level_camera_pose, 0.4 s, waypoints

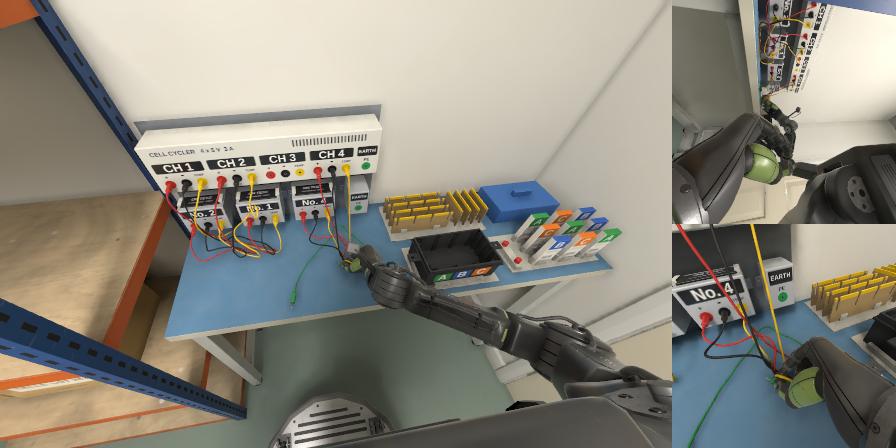R 30 594 378, -59 77 25, 47 7 88, 0, tips 18 41 122, 17 58 124, 7 43 69, -10 41 61, -21 39 55. L -217 564 -59, 75 -66 5, -7 -15 -99, 10, tips 15 -34 125, 21 -59 126, 4 -59 126, -13 -60 122, -28 -62 109. Base. Head -9 49. Camera 612, 0 75 66, 100 0 0
R507649344441577525547507588000t500500500i500500500m500500500r500500500l500500500 L446641235575434505493485401010t500500500i500500500m500500500r500500500l500500500 B500500500 E500500

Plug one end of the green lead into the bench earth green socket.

R507650343441577524548509587000t498501500i499496499m500501497r499501498l500501498 Li500499500m500499500
